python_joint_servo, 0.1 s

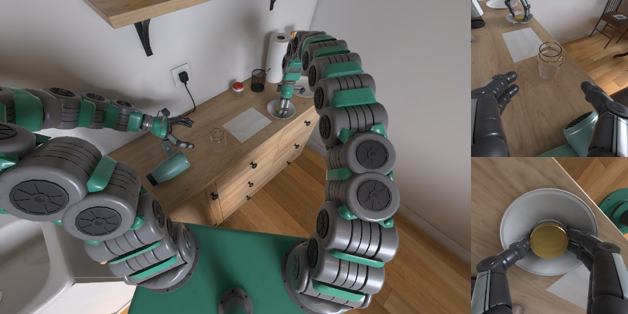R joints 6 21 -8 9 8 26 -173, 780 -146 825, 0 0 -100, -100 0 0, 54, tips 0 -38 145, 12 33 146, -12 33 146. L joints 29 9 28 30 -3 18 -27, 478 249 914, 25 -79 -56, -96 -29 0, 100, tips 0 59 146, 12 -58 147, -12 -58 146. Camera 20 8 1479, 55 6 -84, 12 -99 0
right.servo_j([0.106, 0.369, -0.142, 0.164, 0.132, 0.455, -3.020])
right.gripper.move(0.054)
right.move_thumb(0.000, -0.038, 0.145)
right.move_index(0.012, 0.033, 0.146)
right.move_middle(-0.012, 0.033, 0.146)
left.servo_j([0.504, 0.152, 0.496, 0.529, -0.046, 0.310, -0.468])
left.gripper.move(0.100)
left.move_thumb(0.000, 0.059, 0.146)
left.move_index(0.012, -0.058, 0.147)
left.move_middle(-0.012, -0.058, 0.146)

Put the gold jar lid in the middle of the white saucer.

right.servo_j([0.106, 0.368, -0.142, 0.164, 0.132, 0.456, -3.020])
right.gripper.move(0.039)
right.move_thumb(0.000, -0.034, 0.145)
right.move_index(0.012, 0.030, 0.146)
right.move_middle(-0.012, 0.030, 0.146)
left.move_thumb(0.000, 0.059, 0.145)
left.move_middle(-0.012, -0.058, 0.147)
